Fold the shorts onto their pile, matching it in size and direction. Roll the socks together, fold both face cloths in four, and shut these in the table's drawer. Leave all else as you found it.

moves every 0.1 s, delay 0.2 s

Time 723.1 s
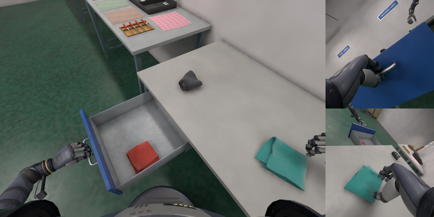C555 R630617285488599508415486551044t515517624i521576625m504576625r487577622l472578609e633548202 L415668305565564540446576464000t515459624i523449624m505450623r487447621l473442609e393613220 E500554

R501501498
hold
hold
hold
R502503496t500503500i500499500r501497500l500497500
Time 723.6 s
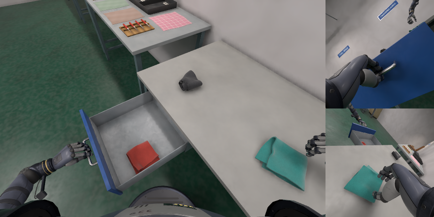C555 R630618285488599507415486551044t515517624i521576625m504576625r487577622l472578609e633548202 L415668305565564540446576464000t515459624i523449624m505450623r487447621l473442609e393613220 E500554

R503508493500500501500t501508499i500497500m500499500
R504513491501499501500t500502500i500499500m500500501l500498500
R504517489501499502500t500506499i500496500m500498500r500499500
R503519490501499502500t500500501i500499500m501500500
R502519492501498502500t500506499i500496499m500498499
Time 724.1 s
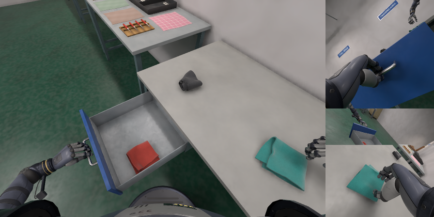C555 R631621283488599508415485551038t515522624i521574625m504576625r488574622l472576609e633549202 L415668305565564540446576464000t515459624i523449624m505450623r487447621l473442609e393613220 E500554

R501520493t500497500i500501500m500498500
R500521495501499501500t500496500
R500521497
R500519499500499500500
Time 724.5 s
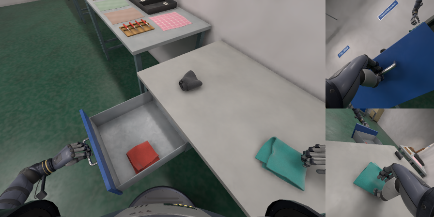C555 R631628280485598509415483549033t515525624i521572625m504574625r488574622l472576609e634551203 L415668305565564540446576464000t515459624i523449624m505450623r487447621l473442609e393613220 E500554

R499515500
R499511500
hold
hold
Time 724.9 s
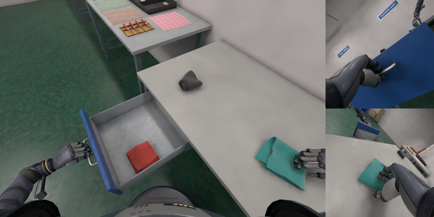C555 R631638280484598509414482548038t515520624i521573625m504573625r488574622l472576609e635553207 L415668305565564540446576464000t515459624i523449624m505450623r487447621l473442609e393613220 E500554

R501501499
Rm500501500
R501502499500500501500m500502501
R501503498502500503500
R502503498503500505500
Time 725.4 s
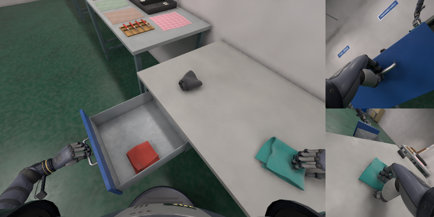C555 R631639280484598509414482548038t515520624i521573625m504573625r488574622l472576609e636553207 L415668305565564540446576464000t515459624i523449624m505450623r487447621l473442609e393613220 E500554

R502503499502500504500
R501502499
hold
hold
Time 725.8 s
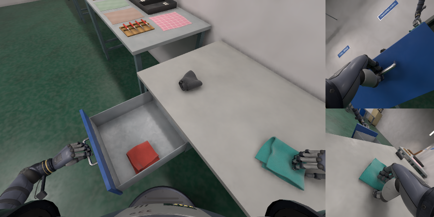C555 R631639280479597512415476547038t516520624i521574625m504573625r488574622l472576609e636554208 L415668305565564540446576464000t515459624i523449624m505450623r487447621l473442609e393613220 E500554

Ri500500501
hold
Rt499500501
Ri501500500
hold
Rt499500500
hold
Ri500500499
hold
R501502499
hold
Ri499499500
Rt498500500
R500502499t499505499i500497500m500496500r500495500l500496500
R499501500t500506500i500496500m500495500l500495500
R497501501i500496500m500495500r500494500l500495500
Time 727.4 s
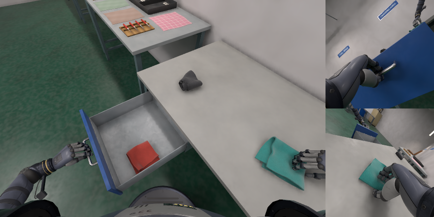C555 R631639280479597512415476547038t515521625i521573625m504573625r488574622l472576609e636554208 L415668305565564540446577464000t515459624i523449624m505450623r487447621l473442609e393613220 E500554

R497500501t500504500i500496500m500495500r500494500l500495500
R497500501t500505500i500496500m500495500r500494500l500495500
R496501501t500505500m500496501r500494500l500495500
R495501501t500505500i500497501m500496501r500494500l500495500
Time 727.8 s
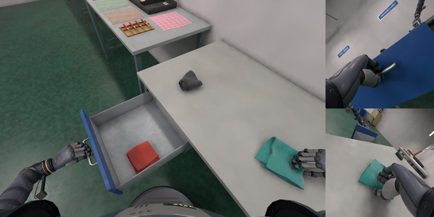C555 R629639281479597512415476547026t515526625i521568625m504567625r488566622l472569609e636554208 L415668305565564540446576464000t515459624i523449624m505450623r487447621l473442609e393613220 E500554

R496500501t500505499i500497500m500495500r500494500l500494500
R497500502t500506500i500496500m500495500r500494500l501494500
R497501502i500495500m500495500r500494499l501494500
R498501501t500506500m500495500r500494499l500494500
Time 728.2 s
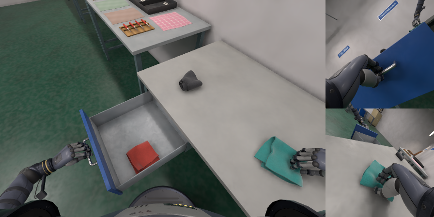C555 R627639282479597512415476547017t515531625i521564625m504561625r488559622l472562609e636554208 L415668305565564540446576464000t515459624i523449624m505450623r487447621l473442609e393613220 E500554

Rt500508499i500495500m500494500r500494500l500495500
Rt499504499i500494500m500494500r500495500l500495500
R501502499i500494500m500493499r500494500l500494500
Ri500493500m500498499r500495499l500495500
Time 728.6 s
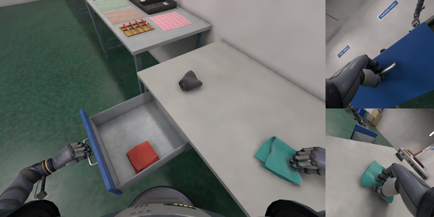C555 R626638282479597512415476547011t516532626i521559626m504557627r488553622l472555609e636554208 L415668305565564540446576464000t515459624i523449624m505450623r487447621l473442609e393613220 E500554

Ri500492499
Ri500490498
Rt500510498i500494498m500496499
Rt500515496i499493497m500495498
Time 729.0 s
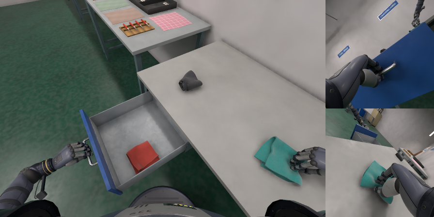C555 R626638282479597512415476547010t515530626i521555627m504555626r487549622l472549609e636554208 L415668305565564540446577464000t515459623i523449624m505450623r487447621l473442609e394613220 E500554

Rt501518495i499493497m500494498
hold
hold
R501499500t501518494i500493497m501495498
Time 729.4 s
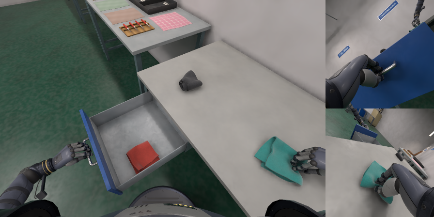C555 R626638282479597512415476547005t515532625i521550626m504553625r487549622l472549609e636554208 L415668305565564540446577464000t515459623i523449624m505450623r487447621l473442609e394613220 E500554

R500495500t502523492i499491496m501494497
R499490500
R498486501i499490496
R497484501t502522493
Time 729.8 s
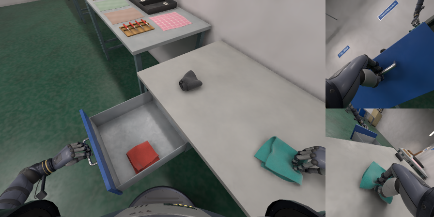C555 R626637283479597512415476547002t515533625i521550625m504551625r487548622l472549609e636554207 L415668305565564540446576464000t515459624i523449624m505450623r487447621l473442609e393613220 E500554

R497484501501501501500
R497484502
R498484503t501522492m500495498
R498485503500500501500
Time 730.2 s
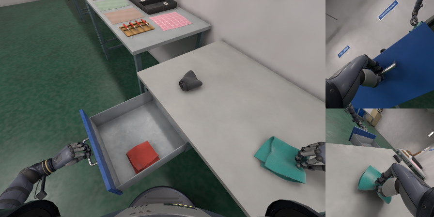C555 R624630284479597512416475548001t516534625i522550625m504551625r487547621l472549609e635552205 L415668305565564540446576464000t515459624i523449624m505450623r487447621l473442609e393613220 E500554

R497485503501500502500
R496485503
R496485504
R497485504500501501500
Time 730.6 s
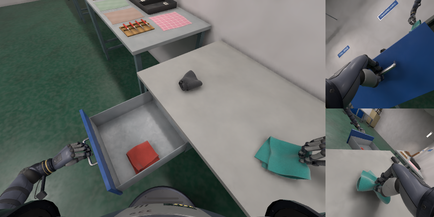C555 R622623286477596513416474548001t516534625i522550625m504550625r487547621l472549609e634551203 L415668305565564540446576464000t515459624i523449624m505450623r487447621l473442609e393613220 E500554

R496485504
R496486504
R496486505
R496486506501501501500
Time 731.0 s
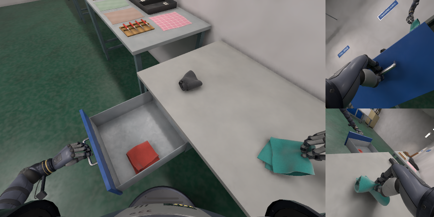C555 R620616288477596513417473549001t516534625i522550625m504550625r487547621l472549609e633550202 L415668305565564540446576464000t515459624i523449624m505450623r487447621l473442609e393613220 E500554

R496486506
R497486506500501500500
R496486506500502500500
R496487507
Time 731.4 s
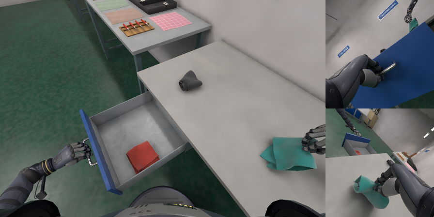C555 R618610291476596514417472549001t516534625i522550625m504550625r487547621l472549609e633550202 L415668305565564540446576464000t515459624i523449624m505450623r487447621l473442609e393613220 E500554

R496487507
R496487508500501501500
R496487508501502500500
R496488508501502500500
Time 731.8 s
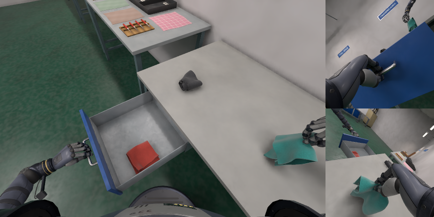C555 R616604295477596514418473551001t516534625i522550625m504550625r487547621l472549609e634549203 L415668305565564540446576464000t515459623i523449624m505450623r487447621l473442609e393613220 E500554

R496488508
R497491506500501500500
R498494504
hold
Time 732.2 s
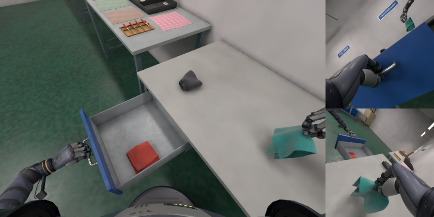C555 R613598300477596515420473553001t516534625i522550625m504550625r487547621l472549609e635548205 L415668305565564540446576464000t515459623i523449624m505450623r487447621l473442609e393613220 E500554

R501499499
hold
hold
hold
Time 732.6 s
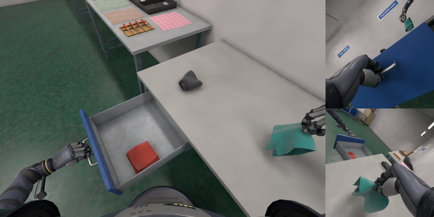C555 R613597300477596515420473553001t516534625i522550625m504550625r487547621l472549609e635548206 L415668305565564540446576464000t515459623i523449624m505450623r487447621l473442609e393613220 E500554

hold
hold
hold
hold
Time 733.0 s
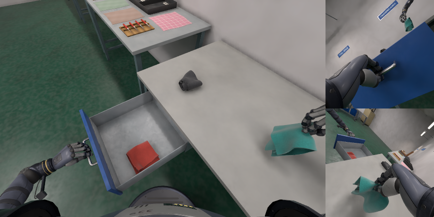C555 R613597300477596515420473553001t516534625i522550625m504550625r487547621l472549609e635548206 L415668305565564540446576464000t515459623i523449624m505450623r487447621l473442609e393613220 E500554

hold
L500495499
R501499499 L501495500 B500500502
R500500501 L502495500 B500500505
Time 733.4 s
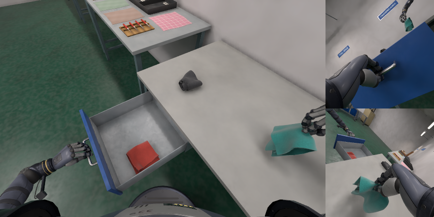C555 R613597300477596515420473553001t516534625i522550625m504550625r487547621l472549609e635548206 L415668305565564540446576464000t515459623i523449624m505450623r487447621l473442609e393613220 E500554

R498500503500499500500 L502495500500501500500 B501500508
R497500503 L502495501 B501500511
R497500503500499501500 L502495502500501501500 B500500514
R498500502t501522492 L503495502500502501500 B500500515
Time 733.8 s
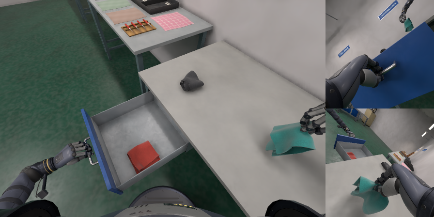C555 R612597302477596515419473553001t516534625i522550625m504550625r487547621l472549609e635548206 L416668306566564540446577465000t515459623i523449624m505450623r487447621l473442609e393613221 E500554

R499499501501499500500 L506495503500503500500 B500500515
R499499500 L509495505500503500500 B500500517
R499500501500499500500 L510495506500503500500 B500500519
R499500501 L510495506500503500500 B500500520
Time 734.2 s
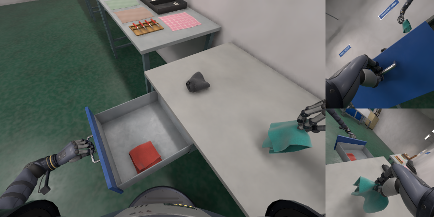C555 R611597303477596515419472552001t516534625i522550625m504550625r487547621l472549609e636549208 L419668308567565537445576467000t514459623i523449624m505450623r487447621l472441609e394614224 E500554

R499499500500499500500 L511495506500503500500 B500500521
R500499499 L512495506500504500500e497501507 B500500522
R500500499 L513495507500504500500 B501500523
L514495507500504501500 B501500523
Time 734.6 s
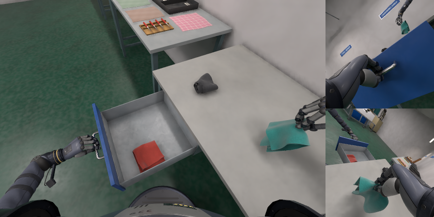C555 R610597304477596514418473551001t516534625i522550625m504550625r487547621l472549609e637549210 L423668312568564534444576469000t514459623i523450624m505450623r487446621l472441609e395616228 E500554

R500499499 L515495507501504501500 B500500524
L515495507501504500500 B500500523
R501499497 L515494507500505500500 B500500522
L516494507500505500500 B500500522
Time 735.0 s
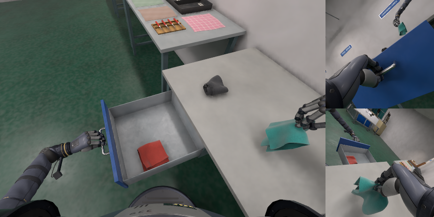C555 R609597305477596514418473551001t516534625i522550625m504550625r487547621l472549609e637549210 L429668317570565530441576473000t514459623i523450624m505450623r487446621l472441609e395617233 E500554

R502500497 L516495506500504500500 B500500521
R503500496i498489496 L516494505500504500500 B501500520
R503499495 L516494505500505500500 B501500518
R503499495 L515495505501504500500 B500500517
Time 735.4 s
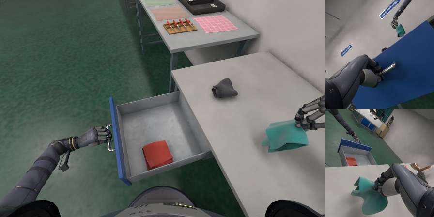C555 R609597305477596514418473551001t516534625i522550626m504550625r487547621l472549609e637549209 L437668323572565524440576477000t514459623i523450624m505450623r487446621l472441609e398619241 E500554

L515494505501503500500 B500500515
R503500495501501500500 L514494504500504500500 B500500513
R504500495 L514494504500504500500 B500500512
R504499494500501500500 L512494503 B500500510
